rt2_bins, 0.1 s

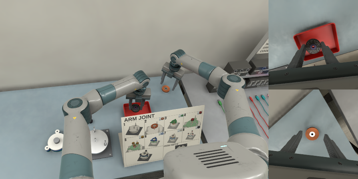R 740 -368 44, -1 0 -100, -77 -63 0, 77. L 613 -102 73, 0 0 -100, -27 -96 0, 53. Base. Camera 59 170 1079, 54 -24 -80, -29 -95 9

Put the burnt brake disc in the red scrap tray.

0 128 128 128 128 128 128 102 128 128 128 128 128 128 170 128 128 128
